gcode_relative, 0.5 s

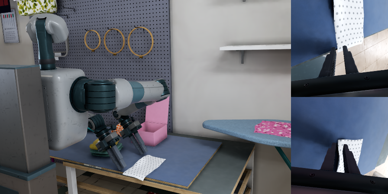R 575 -107 42, -1 -57 -82, -2 -82 57, 20. L 361 -106 41, -1 -57 -82, -1 -82 57, 20. Base. Camera -728 -898 657, 85 50 -20, 50 -87 -4

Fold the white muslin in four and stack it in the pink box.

T1 G91 G1 X0.1 Y4.1 Z5.4
T2 G91 G1 X0.3 Y4.5 Z4.9
